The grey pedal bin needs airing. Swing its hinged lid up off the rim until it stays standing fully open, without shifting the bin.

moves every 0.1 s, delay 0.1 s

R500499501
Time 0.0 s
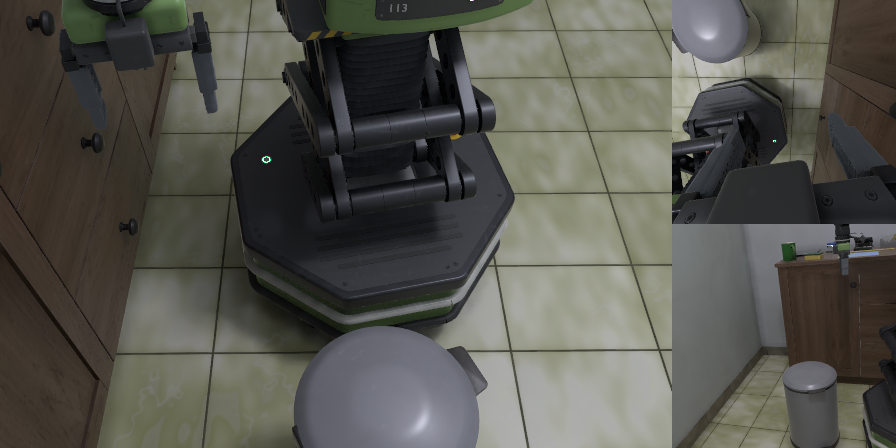C555 R458616364500600500402500479094e490518405

R505503501499499501500
R512511500498497502500
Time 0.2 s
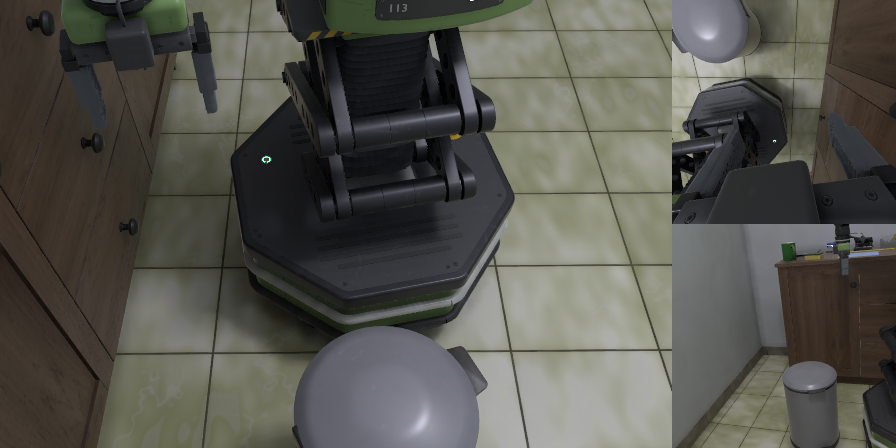C555 R459617365500600500402500479094e490518405

R521520497497495504500
R529527496496493506500
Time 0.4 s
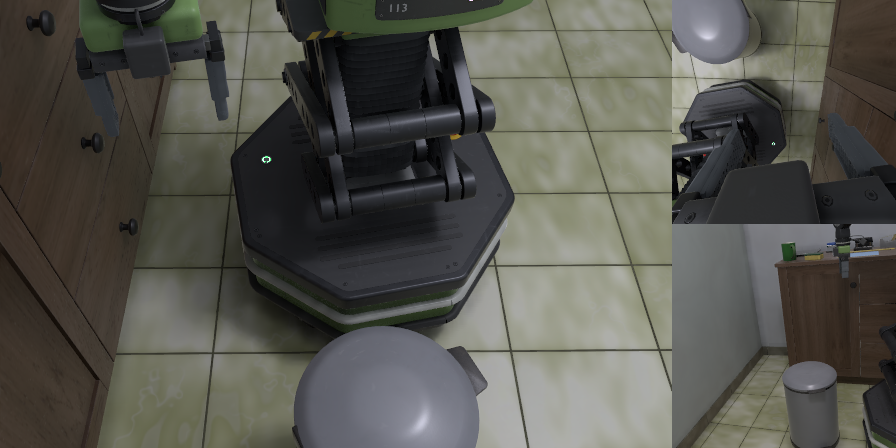C555 R463622364497600498403497476094e492518404

R534531496495492507500
R536533496495492507500
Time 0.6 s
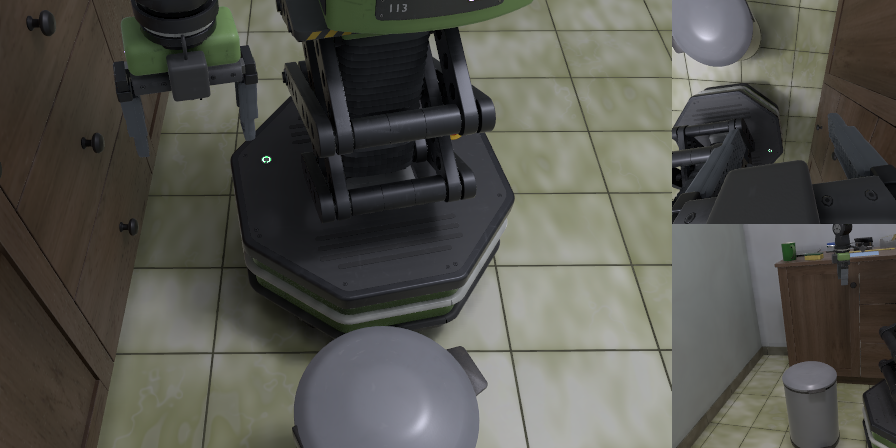C555 R470629363492599494405491470094e496519401

R537535496495492507500
R537535496495491507500
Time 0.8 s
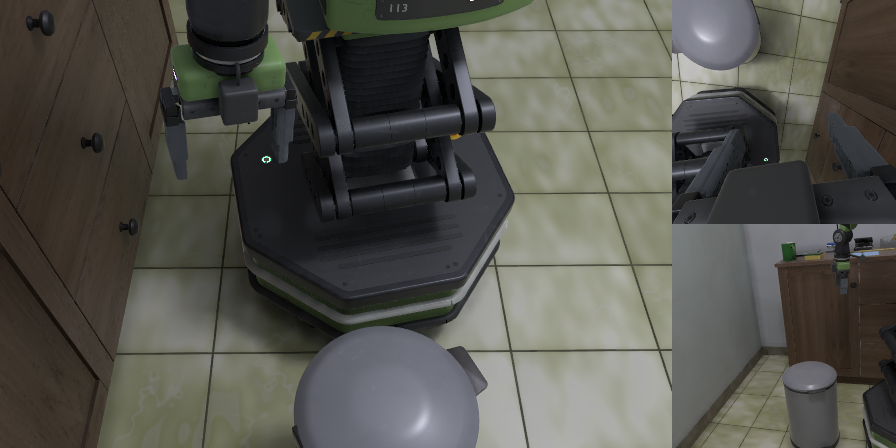C555 R478637362487599490408484465094e500522396

R537535496495491507500
R537534496495492508500
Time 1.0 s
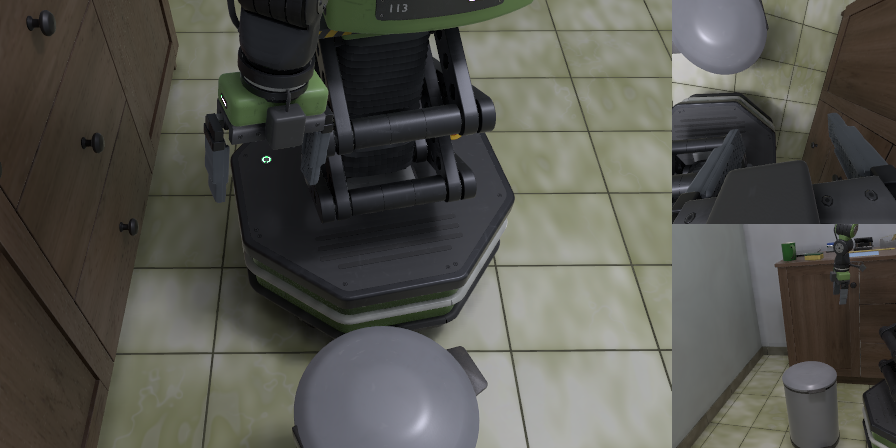C555 R486645361483597485411478459094e505526390

R537534495494492508500
R538534495494491507500
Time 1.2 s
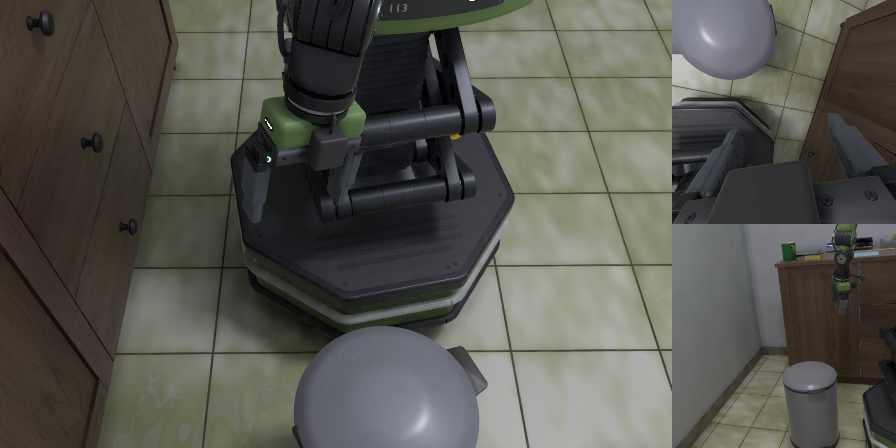C555 R494652360478596480415471455094e512533384

R537534495495491507500
R537535495495491507500
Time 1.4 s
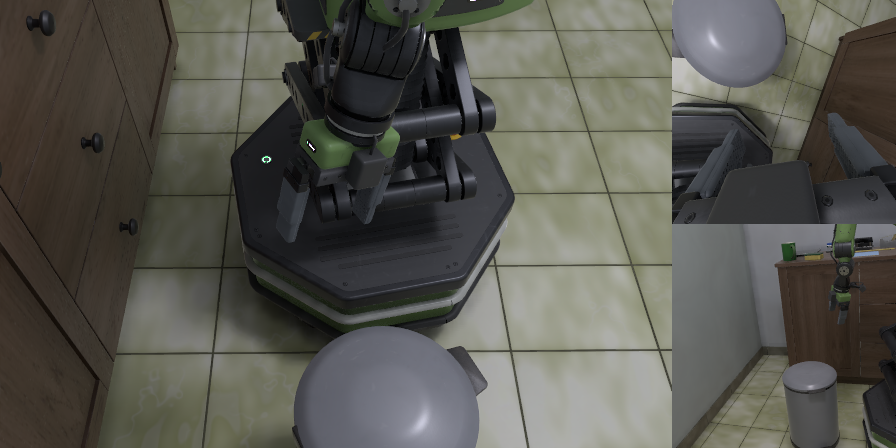C555 R502660358475594475420465451094e521541379

R538535495495491507500
R538534495494492507500
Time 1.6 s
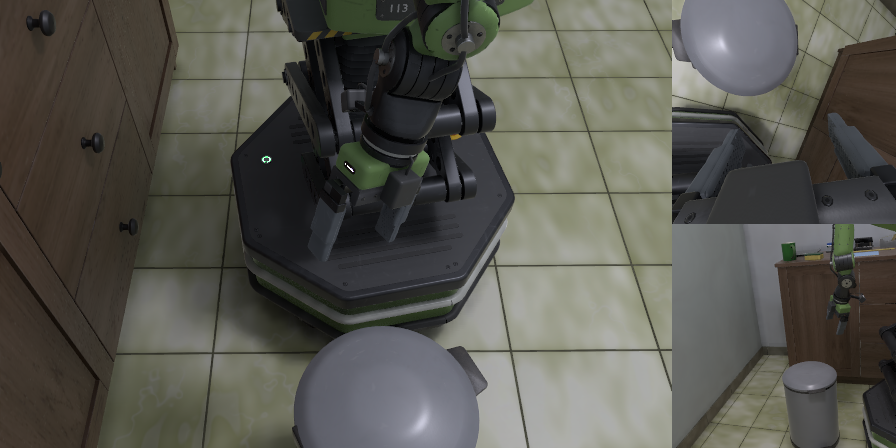C555 R511668357472591470426460447094e532550375

R537534495494492508500
R537534495495491508500
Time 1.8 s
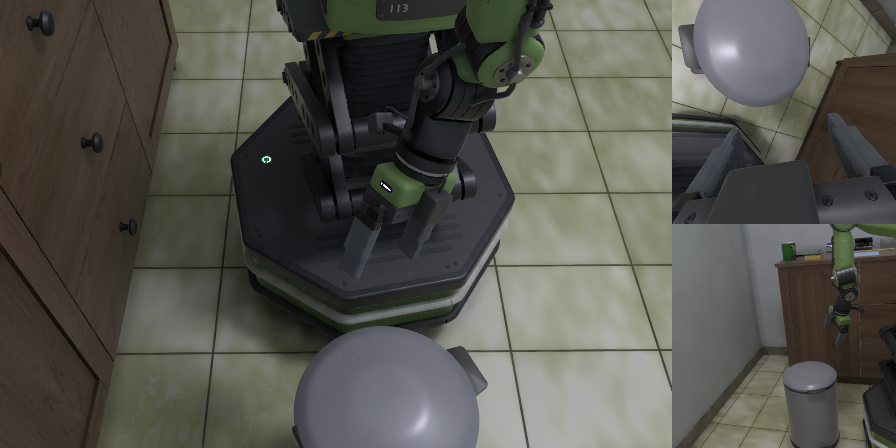C555 R519676356469588464432453444094e545561375

R538534495495491507500
R538534495495491507500
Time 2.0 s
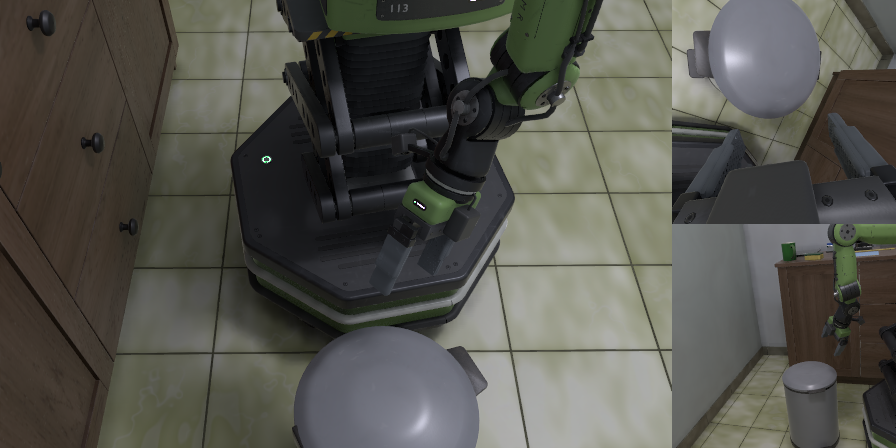C555 R527683355466585459438447441094e555571378

R537534496495492507500
R537534496494492507500
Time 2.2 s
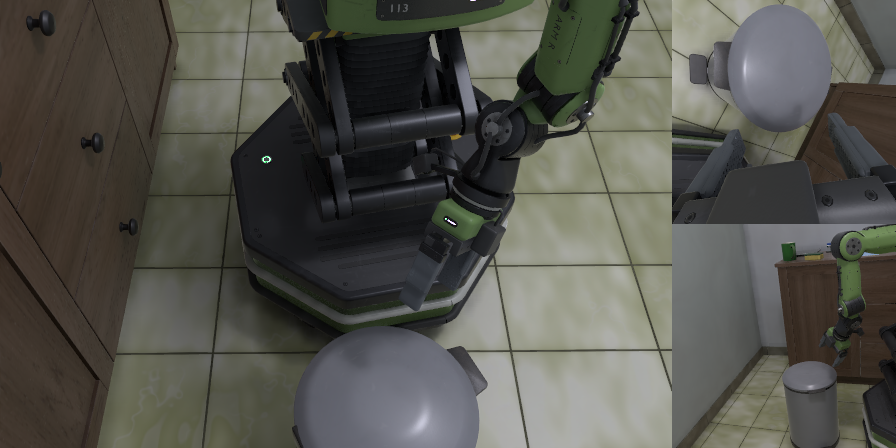C555 R535691354465581454445442440094e564581383

R536532495495492507500
R532529496496492506500
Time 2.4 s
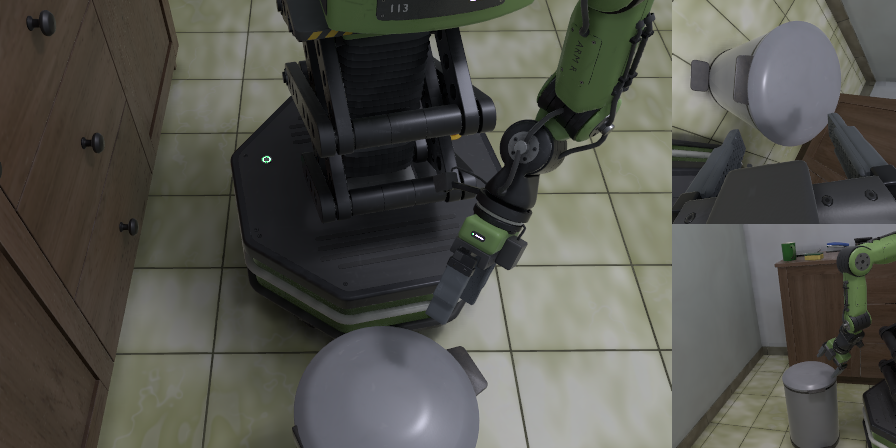C555 R543698353463577449452437439094e571592389

R526523497496493504500
R519516498497496503500
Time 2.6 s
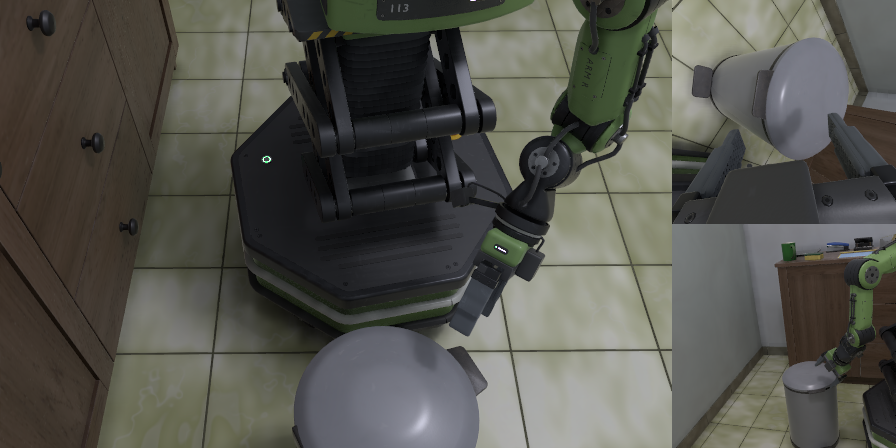C555 R549704352463575445458434439094e574600394

R510508498498498502500
R504502499
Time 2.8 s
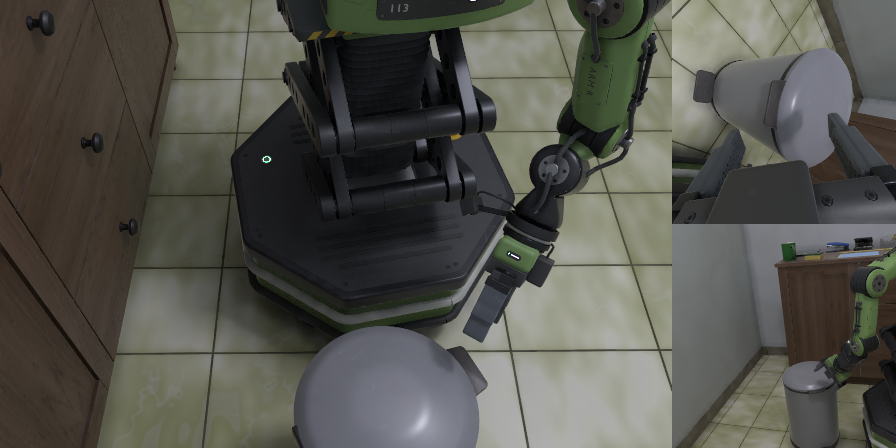C555 R552706351462573443460432439094e575603397

hold
hold
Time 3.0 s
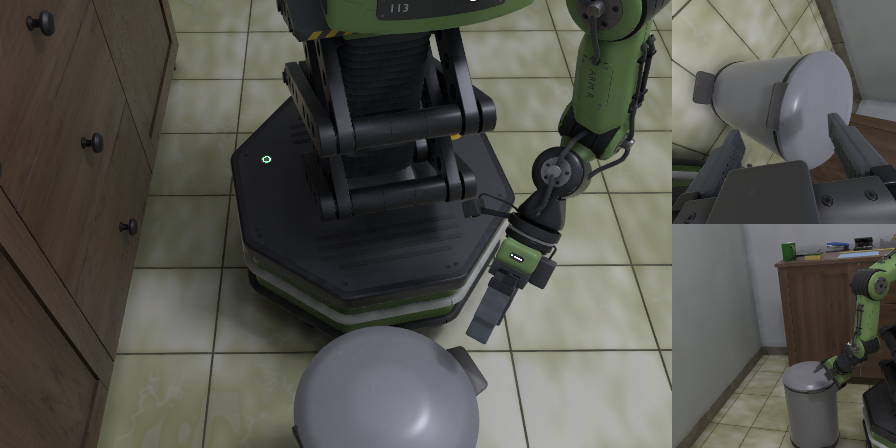C555 R552706351463573443460432439094e575604397

R499499500
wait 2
R499498500
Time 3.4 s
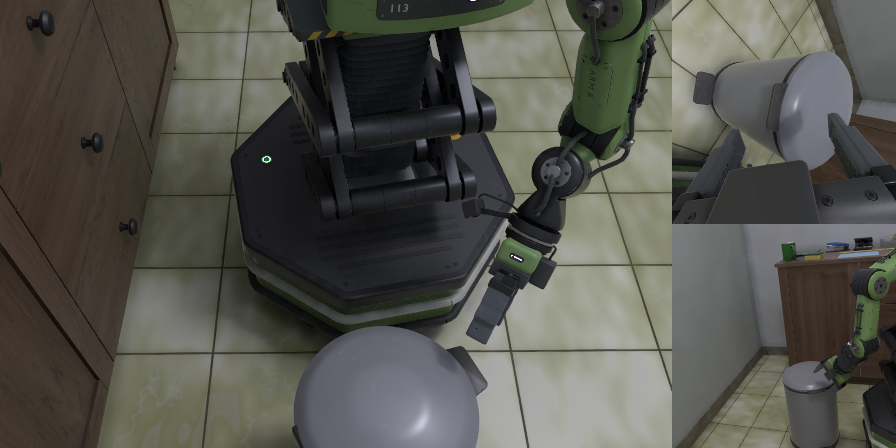C555 R552707351463573443460432439094e575604397

hold
R499498500
hold
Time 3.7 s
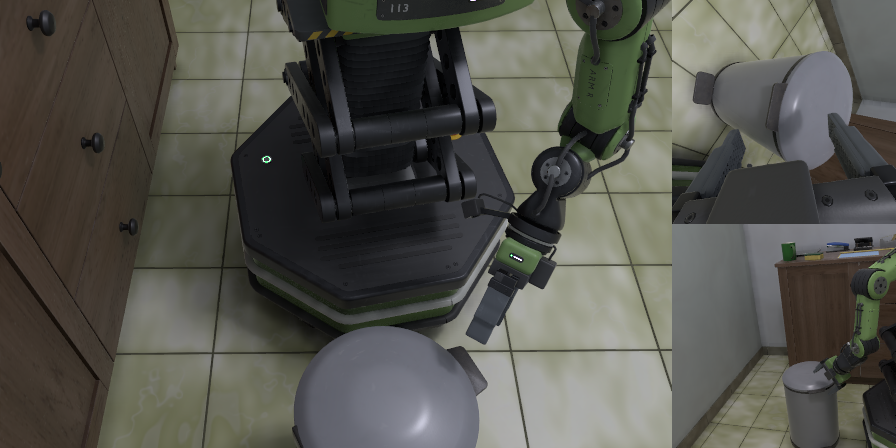C555 R552706351463573443460432439094e575603397

hold
R496504497
R493510492
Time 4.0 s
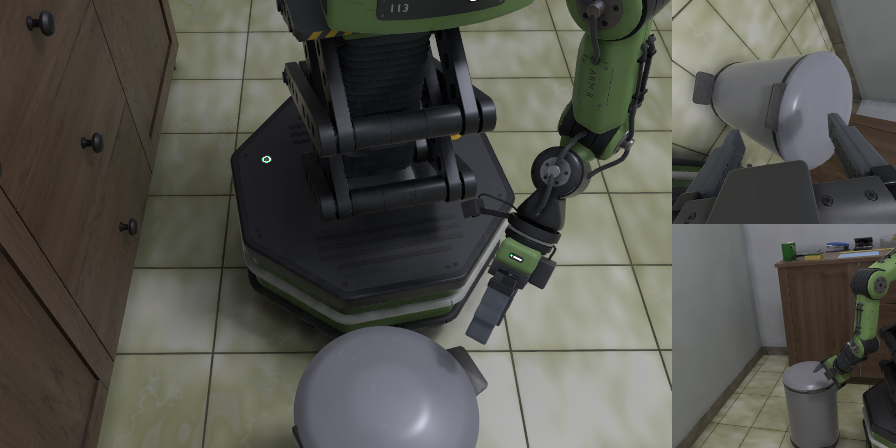C555 R552707351463573443460432439094e574604397

R490514487
R488516484
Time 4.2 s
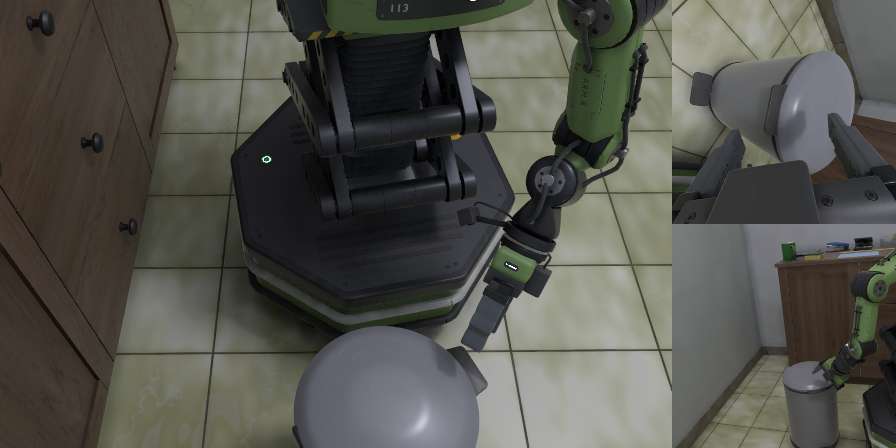C555 R550710348463573443460432439094e572608397

R488516484
R489514486
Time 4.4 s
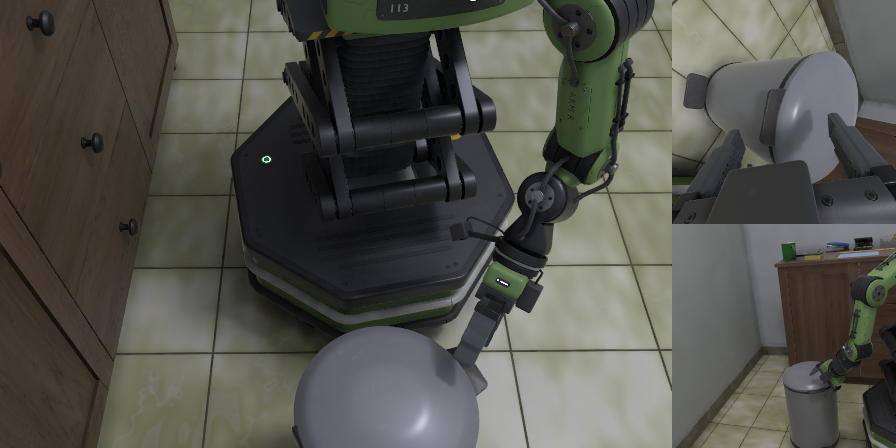C555 R547714344463573443460432439094e569612396

R491509487
R493505490
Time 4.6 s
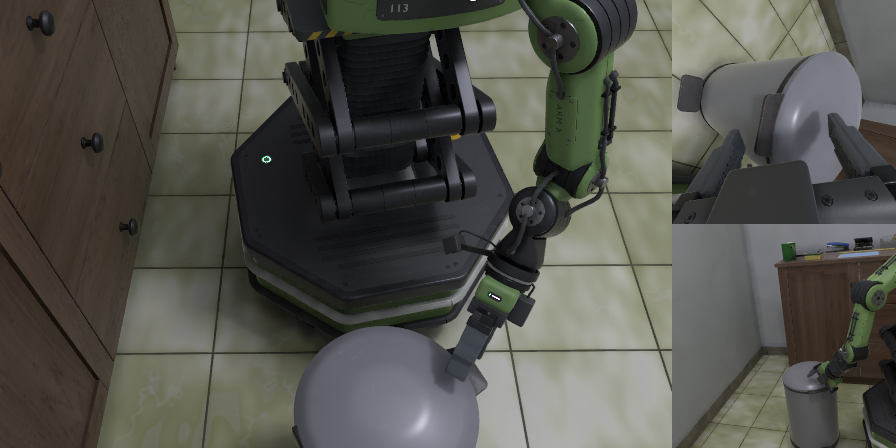C555 R545717341463573443460432439094e566615396

R495500493
R497497496
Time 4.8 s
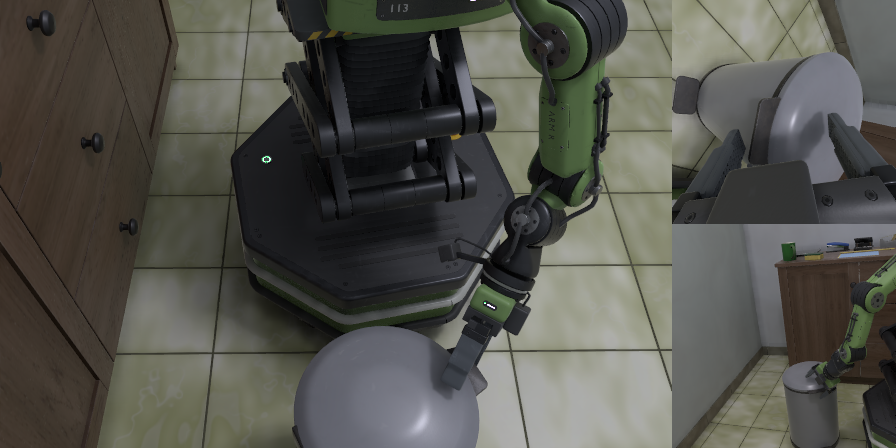C555 R544717340463573443460432439094e565616395

R498491498
R499485499
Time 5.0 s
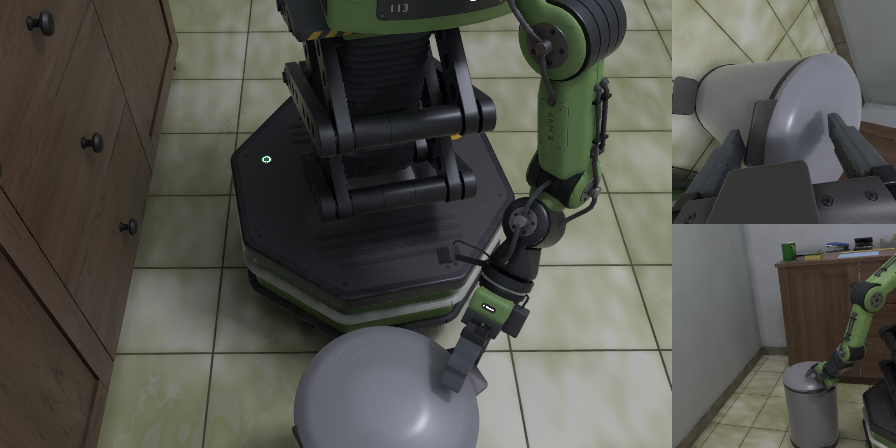C555 R544716339463573443460432439094e565615395

R499477499
R497470499e503469486
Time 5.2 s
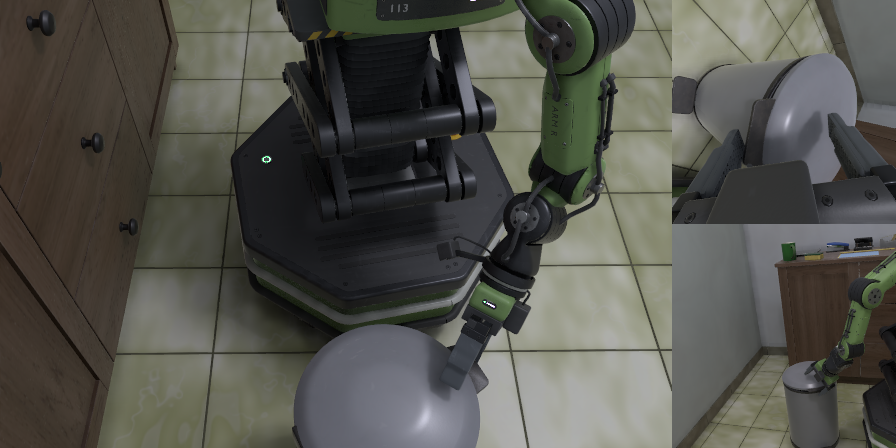C555 R543712339463573443460432439094e567610393

R494461497
R491454496
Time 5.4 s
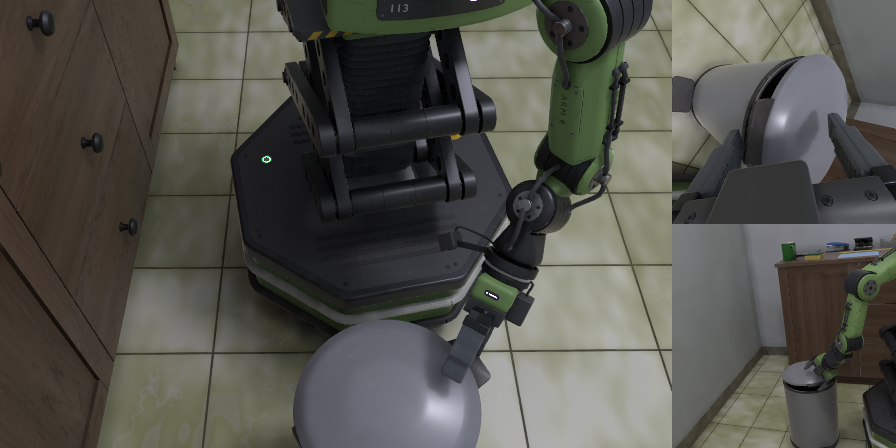C555 R543704339463573443460432439094e567601389

R486449493
R482448491
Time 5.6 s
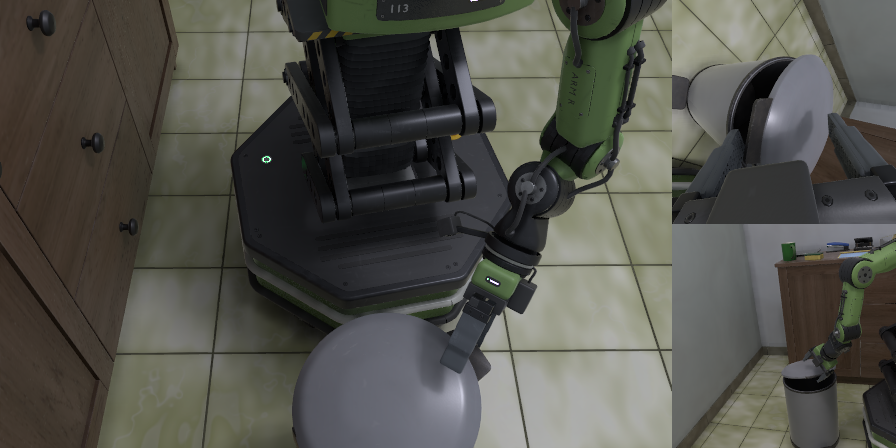C555 R540694338463574443460432438094e567590386

R477448489
R473450487
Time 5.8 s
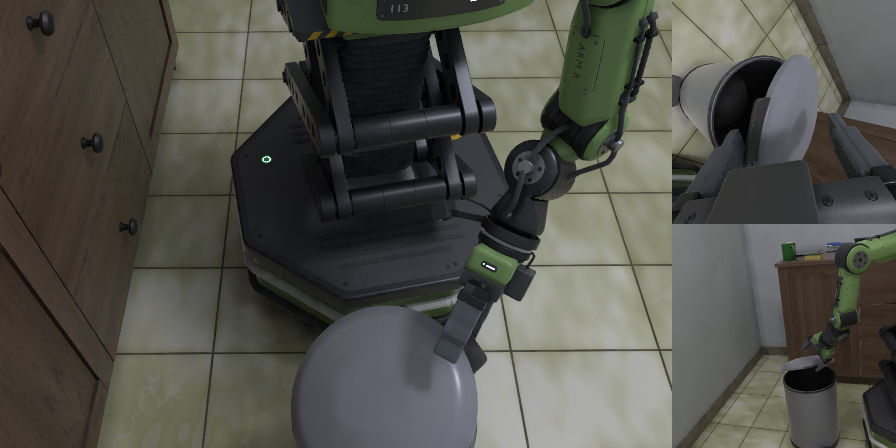C555 R536683336463574443460432438094e564579383

R469452485
R466456483
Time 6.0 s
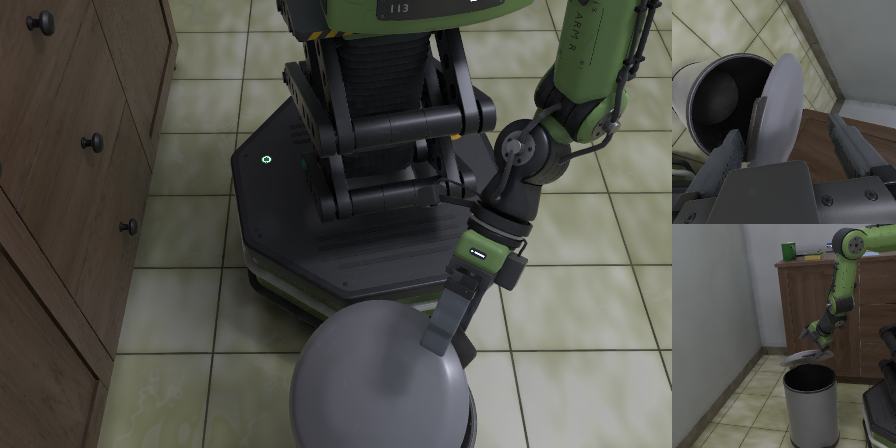C555 R530673332463574443460432439094e560569381

R463460482
R461464481
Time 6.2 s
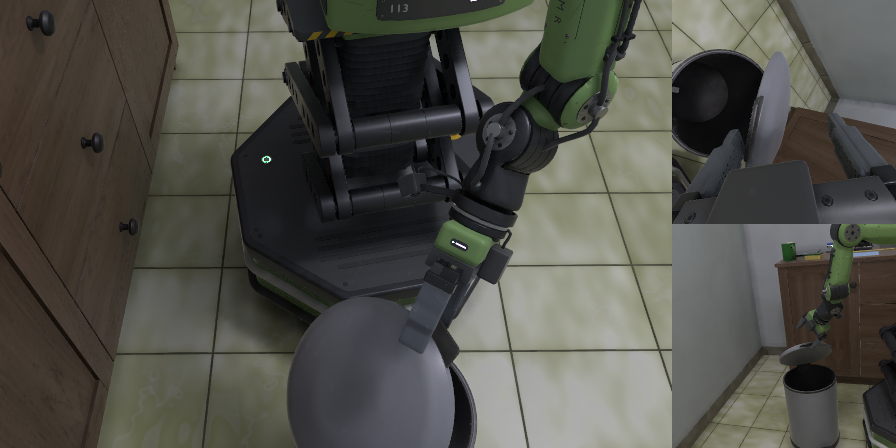C555 R522665329463573443460432439094e554561379

R459469480
R457473479
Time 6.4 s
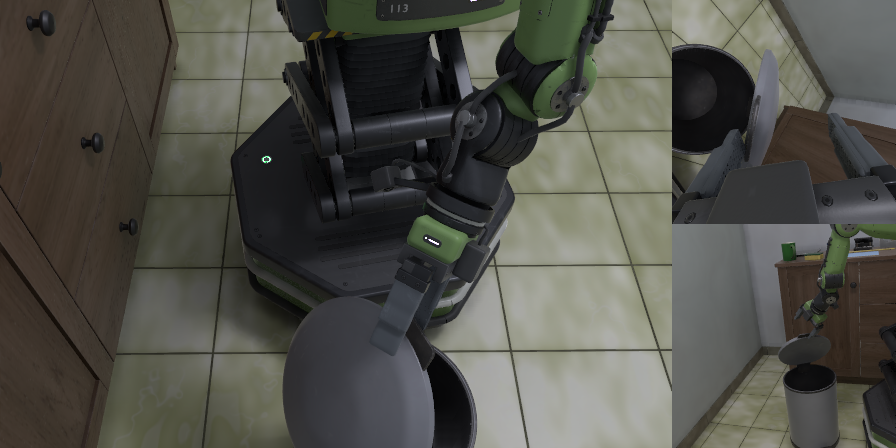C555 R514658324463573443460432439094e547555378

R456478478
R456483478
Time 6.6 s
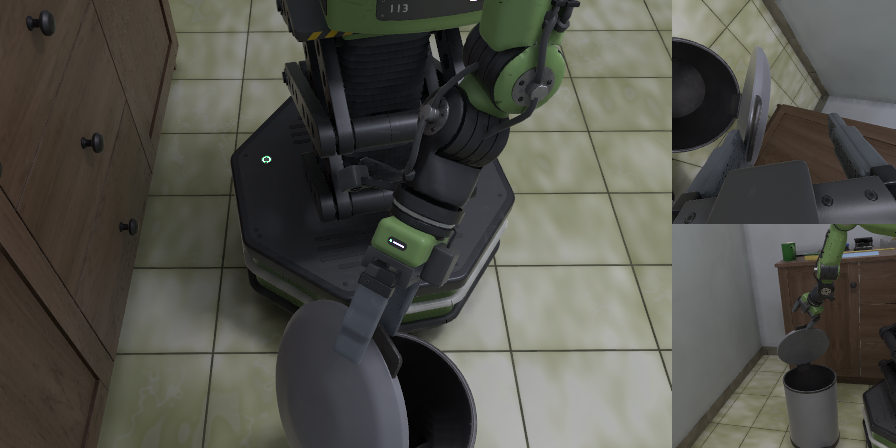C555 R505654320463573443460432439094e539552376

R458487479
R461491481
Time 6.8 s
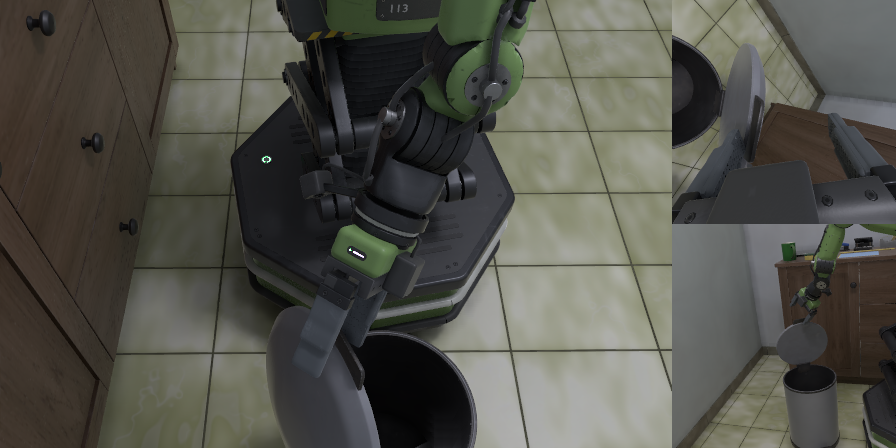C555 R495651315463573443460432439094e532551375

R468495485
R475497488
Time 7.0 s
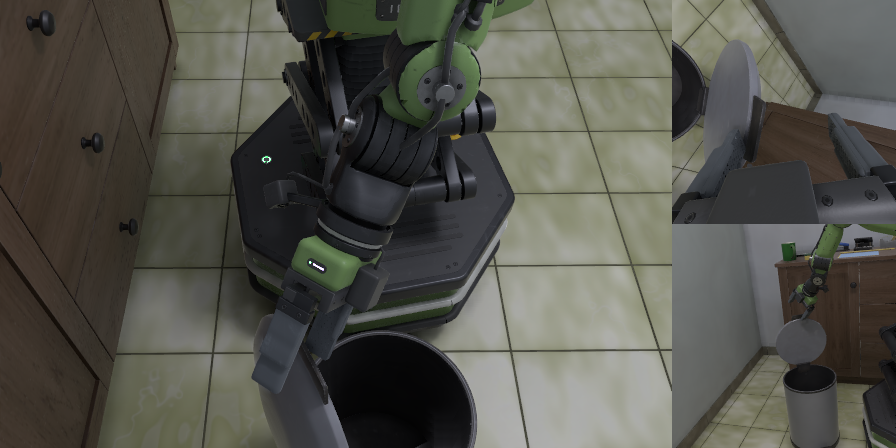C555 R488650311463573443460432439094e527552374

R482498492
R487499494
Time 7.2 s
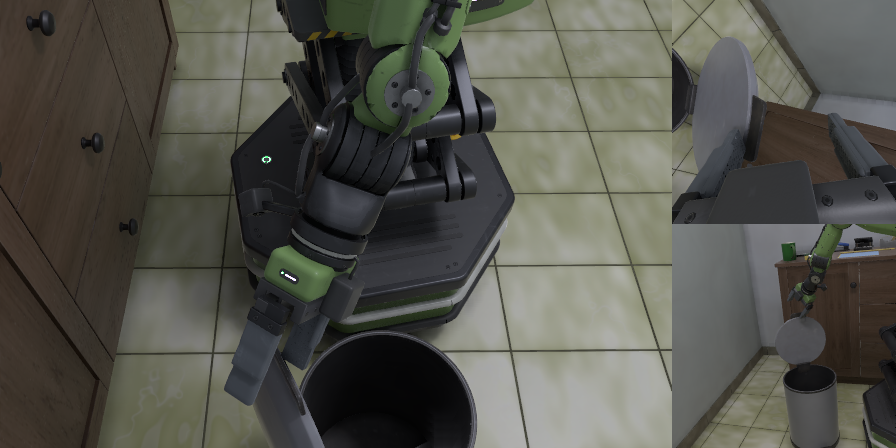C555 R484650309463573443460432439094e524553374

R492500497
R496499499
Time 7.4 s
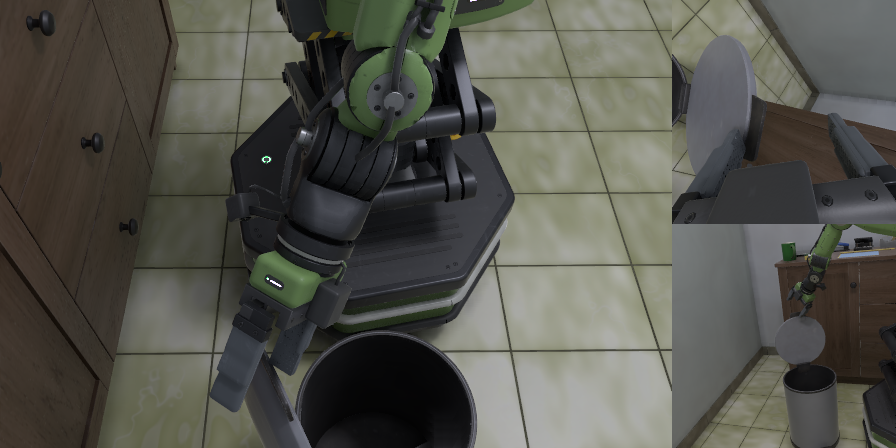C555 R482650308463573443460432439094e522553373

R500494503
R503489508
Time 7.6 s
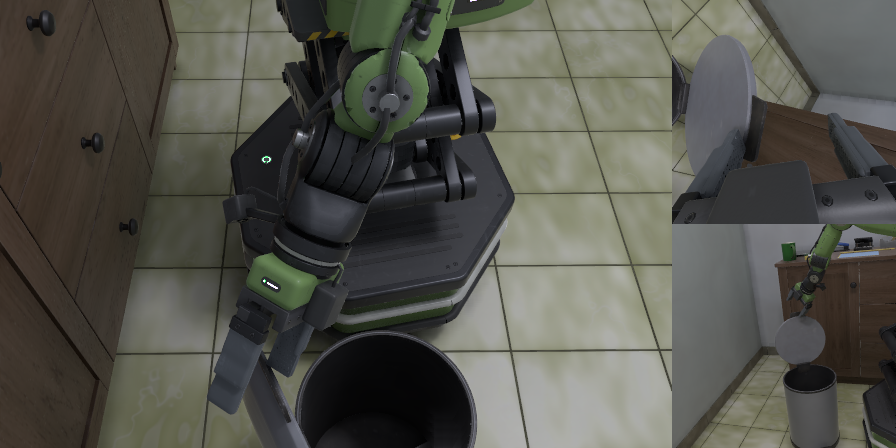C555 R482649308463573443460432439094e522552374

R509482514
R513474520
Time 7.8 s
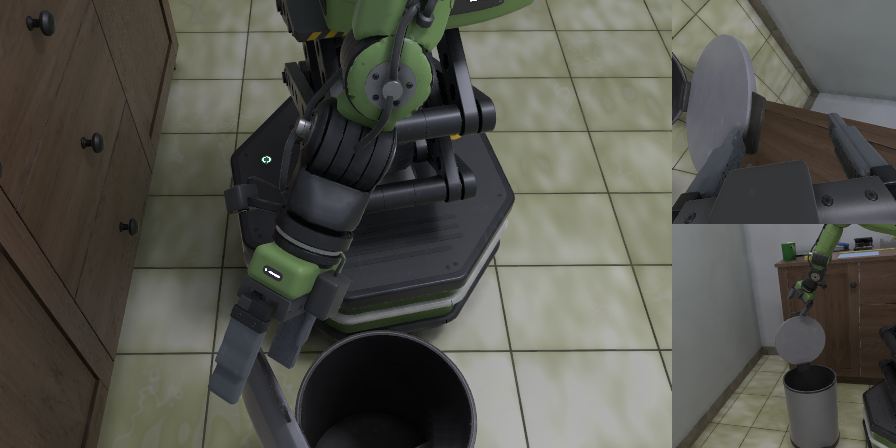C555 R484646311463573443460432439094e524548375

R515470523
R514471523
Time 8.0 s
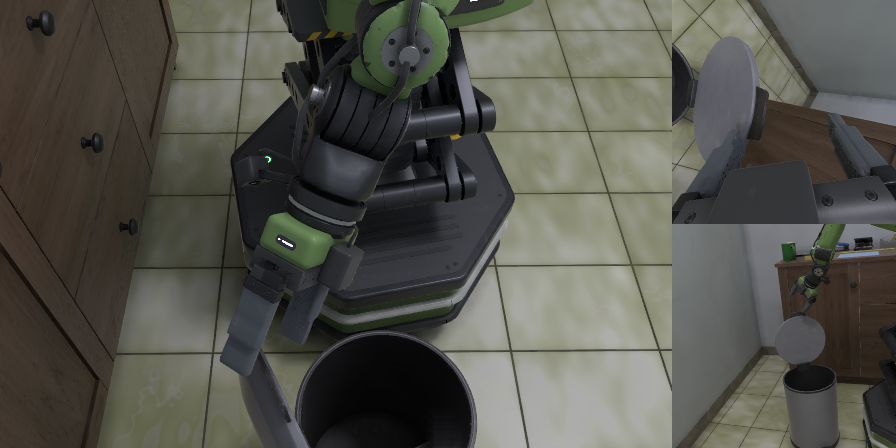C555 R487640316463573442460432439094e526541379

R511477518
R507484512
